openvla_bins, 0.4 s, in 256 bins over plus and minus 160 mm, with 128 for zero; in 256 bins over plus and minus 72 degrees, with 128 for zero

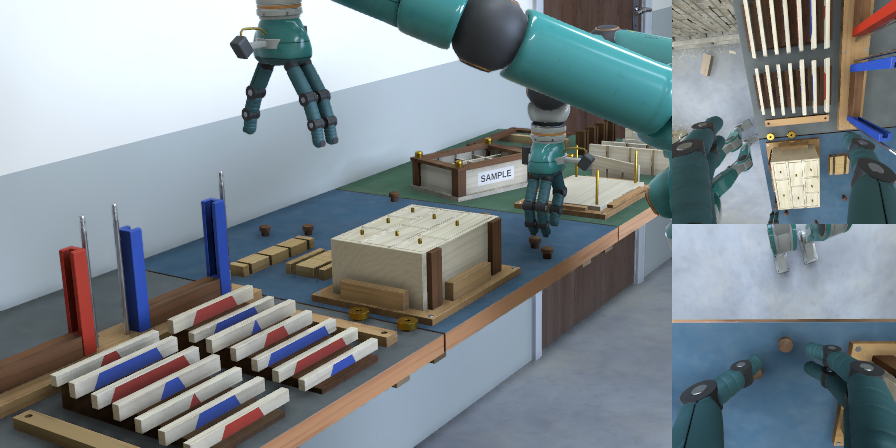R 370 -3 1930, 4 96 28, -55 25 -79, 44, tips 0 -31 145, 12 30 147, -12 30 147. L -66 -127 1470, 5 96 27, -70 -16 69, 126, tips 0 75 145, 12 -74 147, -12 -74 147. Base. Camera 598, -5 -96 -27

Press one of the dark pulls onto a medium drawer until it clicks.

128 131 129 128 128 128 89 128 128 128 128 128 128 128 128 128 128 128 128 128 128 128 255 128 128 128 128 128 128 128 128 128 128 128 128
